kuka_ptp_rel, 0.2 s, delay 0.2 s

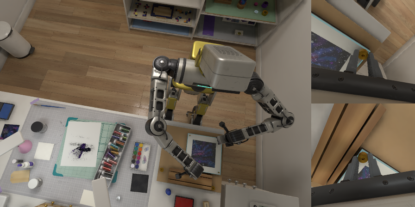R joints 86 -1 -110 59 97 -71 -79, 499 30 47, 0 0 -100, -65 -76 0, 23. L joints 34 58 -56 132 60 -95 87, 299 218 47, 0 0 -100, -39 92 0, 22. Torso joints 381. Base. Camera 485 -182 1145, -30 -4 -95, -19 98 1

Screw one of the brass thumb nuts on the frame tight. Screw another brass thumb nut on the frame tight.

R: PTP_REL {A1 0.29, A2 -0.27, A3 -1.00, A4 -0.19, A5 0.95, A6 0.72, A7 23.89}
R: GRIP(0.1)
L: PTP_REL {A1 2.20, A2 0.65, A3 -3.03, A4 0.08, A5 -0.11, A6 1.37, A7 -24.12}
L: GRIP(0.0)
SET_torso({t1 1.7})
